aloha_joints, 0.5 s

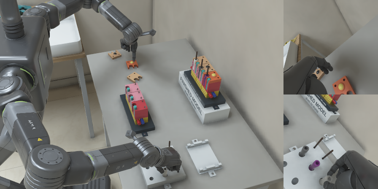R joints 101 65 -122 98 90 -29 0, 503 -318 69, 0 0 -100, 85 53 0, 4, tips 15 33 124, 16 60 125, 7 44 72, -10 40 64, -21 39 58. L joints 89 58 -104 105 64 -105 148, 419 390 75, 0 0 -100, 16 -99 0, 72, tips 15 -3 124, 24 -90 126, 7 -90 125, -10 -40 66, -22 -39 59. Torso joints 279. Base. Camera 381 -965 1037, 5 73 -68, 100 -7 -1
[1.553, 1.009, -1.823, 1.839, 1.114, -1.833, 2.584, 0.75, 0.015, -0.003, 0.124, 0.024, -0.090, 0.126, 0.007, -0.090, 0.125, -0.010, -0.040, 0.066, -0.022, -0.039, 0.059, 1.770, 1.141, -2.126, 1.715, 1.569, -0.499, 0.002, 0.04, 0.015, 0.033, 0.124, 0.016, 0.060, 0.125, 0.007, 0.044, 0.072, -0.010, 0.040, 0.064, -0.021, 0.039, 0.058, 0.279, 0.000, 0.000, 0.000]

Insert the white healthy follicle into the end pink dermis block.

[1.558, 1.011, -1.820, 1.843, 1.116, -1.838, 2.583, 0.75, 0.015, -0.003, 0.124, 0.024, -0.090, 0.126, 0.007, -0.090, 0.125, -0.010, -0.040, 0.066, -0.021, -0.040, 0.058, 1.975, 1.158, -2.116, 1.853, 1.554, -0.677, 0.142, 0.00, 0.016, 0.044, 0.121, 0.017, 0.050, 0.122, 0.007, 0.044, 0.067, -0.010, 0.040, 0.059, -0.021, 0.040, 0.055, 0.277, 0.000, 0.000, 0.000]
